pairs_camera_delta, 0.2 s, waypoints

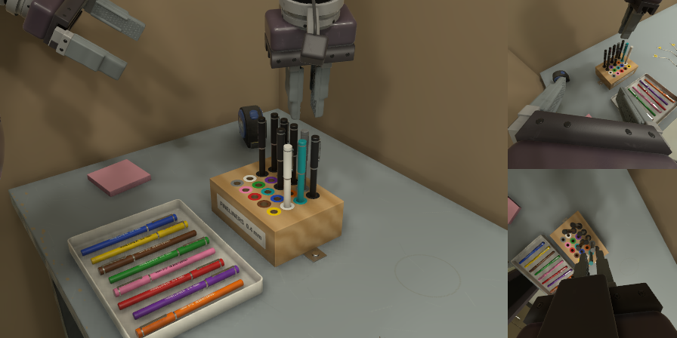R 65 -81 669, 2 72 69, 99 -12 9, 18. L -179 -169 738, 84 44 32, -9 68 -73, 94. Camera 1304, -2 -87 -50

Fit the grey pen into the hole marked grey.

R: position x=+2 y=+2 z=+7 rotation rx=-3.3 ry=-15.5 rz=-8.0 | L: position x=+0 y=+0 z=+0
